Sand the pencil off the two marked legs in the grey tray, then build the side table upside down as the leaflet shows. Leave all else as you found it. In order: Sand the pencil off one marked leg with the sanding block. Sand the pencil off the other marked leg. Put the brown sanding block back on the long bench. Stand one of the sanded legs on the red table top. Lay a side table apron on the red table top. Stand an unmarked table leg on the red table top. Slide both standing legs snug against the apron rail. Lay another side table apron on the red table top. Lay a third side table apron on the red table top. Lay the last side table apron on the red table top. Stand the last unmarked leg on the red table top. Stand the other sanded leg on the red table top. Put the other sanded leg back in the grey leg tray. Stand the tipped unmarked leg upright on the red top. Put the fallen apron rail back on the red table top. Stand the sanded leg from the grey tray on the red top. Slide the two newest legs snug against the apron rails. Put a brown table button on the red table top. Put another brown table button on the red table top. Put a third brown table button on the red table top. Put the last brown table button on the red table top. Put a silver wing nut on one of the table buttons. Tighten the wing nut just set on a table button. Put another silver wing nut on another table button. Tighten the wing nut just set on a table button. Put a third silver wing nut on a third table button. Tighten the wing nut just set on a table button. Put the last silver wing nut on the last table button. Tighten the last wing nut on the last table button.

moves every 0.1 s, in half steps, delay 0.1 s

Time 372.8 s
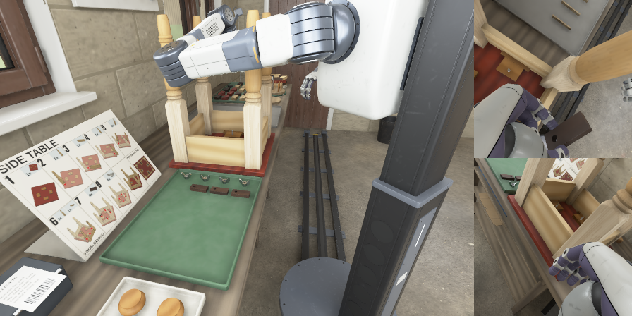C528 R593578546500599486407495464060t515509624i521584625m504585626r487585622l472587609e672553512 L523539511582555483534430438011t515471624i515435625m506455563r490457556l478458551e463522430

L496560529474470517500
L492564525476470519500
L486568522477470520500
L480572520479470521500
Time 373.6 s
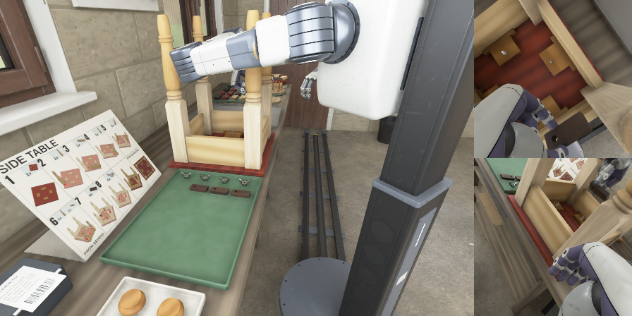C528 R593578545500599486407495464060t515509624i521584625m504585626r487585622l472587609e672553512 L518566521571570495568430481011t515471624i515435625m506455563r490457556l478458551e470523442

L455576506486474531500
L452574503488476532500
L446574501490476533500
L443572498491476535500
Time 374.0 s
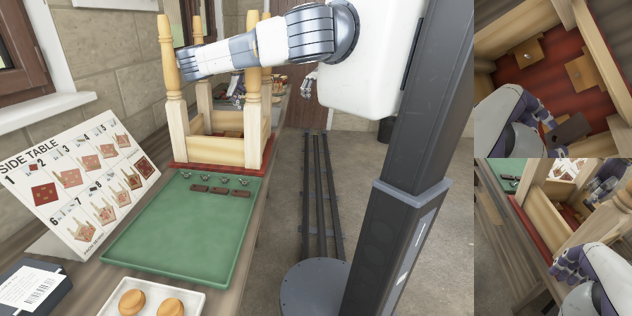C528 R593578545500599486407495464060t515509624i521584625m504585626r487585622l472587609e672553512 L509581522556583499583444500011t515471624i515435625m506455563r490457556l478458551e473524445

L437570496493478536500t500490498i502509498
L433566492494480537500
L428560491494482537500e514508512
L425556488496484539500
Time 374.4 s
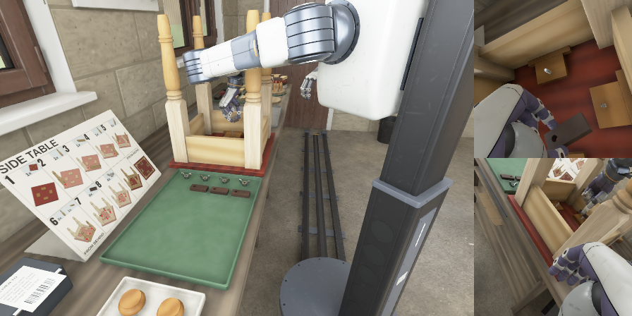C528 R593578546500599486407495464060t515509624i521584625m504585626r487585622l472587609e672553512 L496595522536593501592465516011t514471624i516435625m506455563r490457556l478458551e476527448

L423550488497486540500
L424546487498488538500
L437536487498490533500
L457526492499494523500
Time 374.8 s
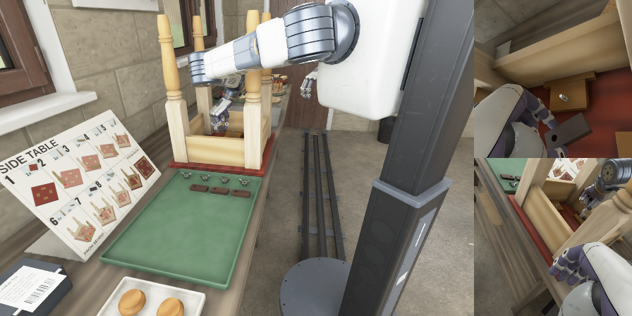C528 R593578546500599486407495464060t515509624i521584625m504585626r487585622l472587609e672553512 L480605520511599501596490526011t514471624i516435625m506455563r490457556l478458551e479530449

L479512497499496513500
L491506498
hold
hold
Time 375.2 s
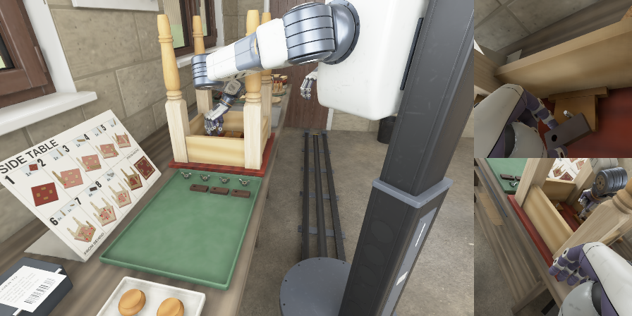C528 R593578546500599486407495464060t515509624i521584625m504585626r487585622l472587609e672553512 L474609519500600500596500529011t514471624i516435625m506455563r490457556l478458551e480531450

hold
L482500505
L464502511
L450504515
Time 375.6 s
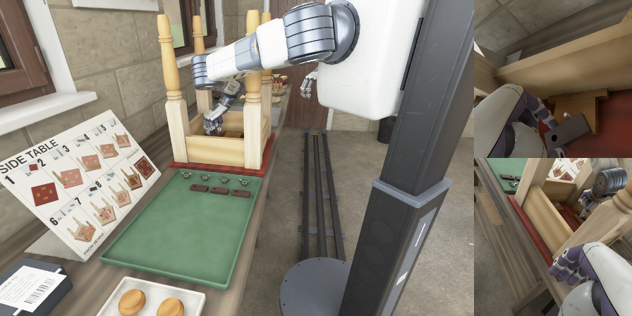C528 R593578545500599486407495464060t515509624i521584625m504585626r487585622l472587609e672553512 L472609519500600500596500529011t514471624i516435625m506455563r490457556l478458551e480532450

L451506513t502491497
L465508509
L482512505
L496514502
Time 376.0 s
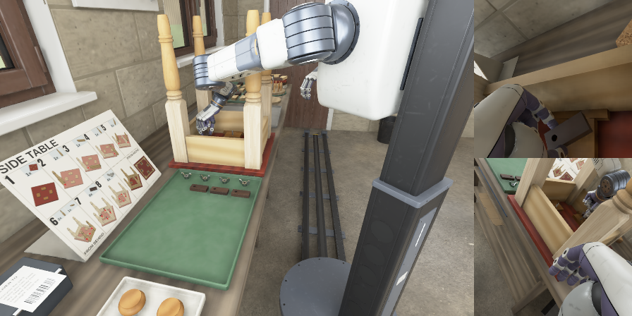C528 R593578545500599486407495464060t515509624i521584625m504585626r487585622l472587609e672553512 L464610521500600500596500529011t515471624i516435625m506455563r490457556l478458551e481532451

L500512500e505500504
L500508500
hold
hold
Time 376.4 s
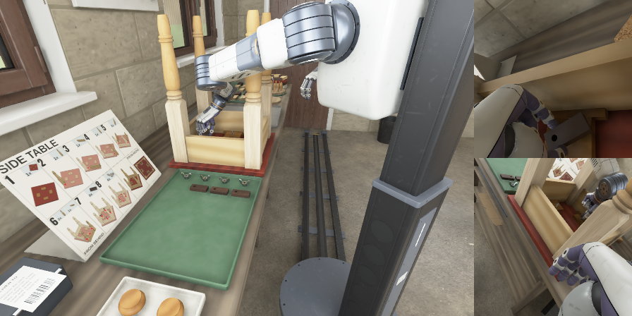C528 R593578546500599486407495464060t515509624i521584625m504585626r487585622l472587609e672553512 L464612521500600500596500529011t515471623i516435625m506455563r490457556l478458551e482532452

hold
L500508500
L500516500
L500522500
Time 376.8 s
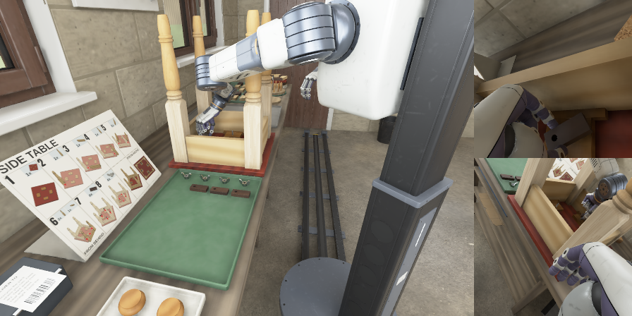C528 R593578545500599486407495464060t515509624i521584625m504585626r487585622l472587609e672553512 L464613521500600500596500529011t515471623i516435625m506455563r490457556l478458551e482533452

L500522500
L502518501
L502512501t501493499i500507498
Lt500498500i500503500
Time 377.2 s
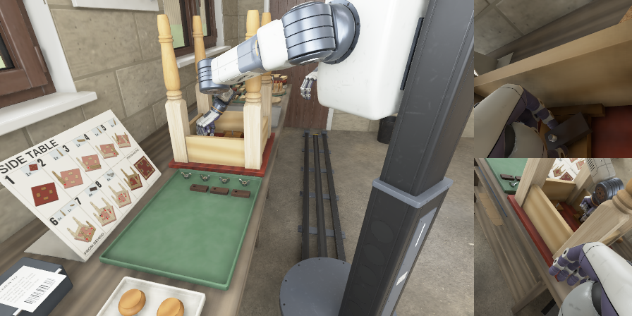C528 R593578545500599486407495464060t515509624i521584625m504585626r487585622l472587609e672553512 L464617521500600500596500529011t515471623i516435625m506455563r490457556l478458551e484535452

L500502500t500501500i500499500
Lt500503500i501497500
hold
hold
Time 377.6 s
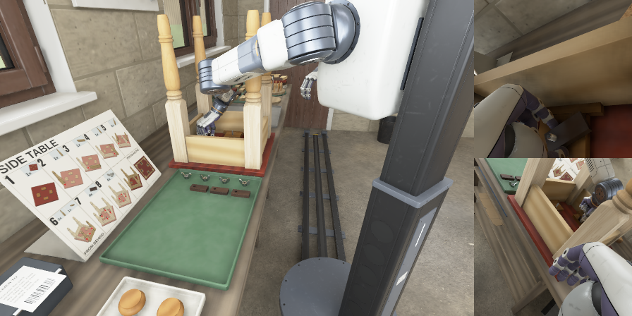C528 R593578545500599486407495464060t515509624i521584625m504585626r487585622l472587609e672553512 L464617521500600500596500529015t515473624i516433625m506455563r490457556l478458551e485535452

L500498500i500499500
L500490500
L500480503m500501502r500501501l500501501
L505478515500506500500t500501500i499499500m500501505r500503503
L515482529500512500500t500502500m500502507r500502506l501502505
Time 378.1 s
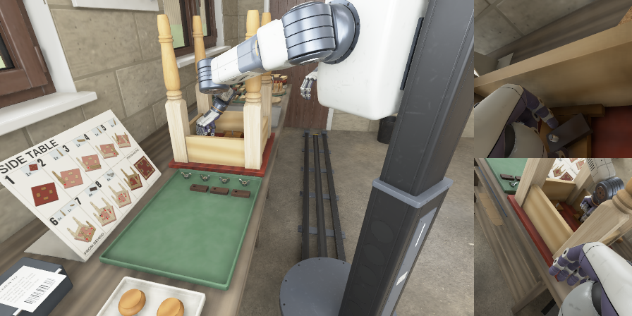C528 R593578546500599486407495464060t515509624i521584625m504585626r487585622l472587609e672553512 L464615521500600500596500529016t515474624i516431625m506455563r490458556l478458551e484535452

L529490528500518500500i499499500m500501507r500501504l501501503
L541496517500522500500m500500506r500500503l501501506
L546500508500526500500i500499500r500500502
L541504504500526500500r500500502l500501504e491494495
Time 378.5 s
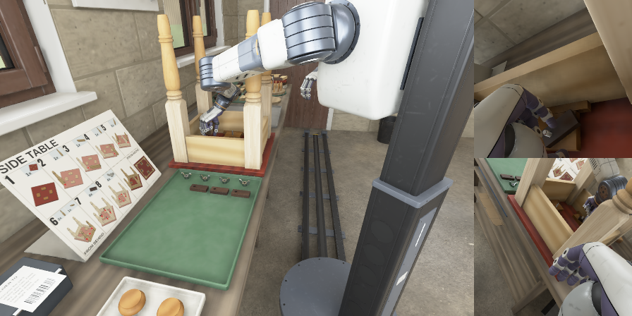C528 R593578546500599486407495464060t515509624i521584625m504585626r487585622l472587609e672553512 L469613526500600500598500519017t514476624i515430625m506457571r490460561l478460555e485533454

L526512504500518500500m500500502r500500502l500500502e499496502
L511518502r500500502
L502518501r500500502
L498514499r500500502
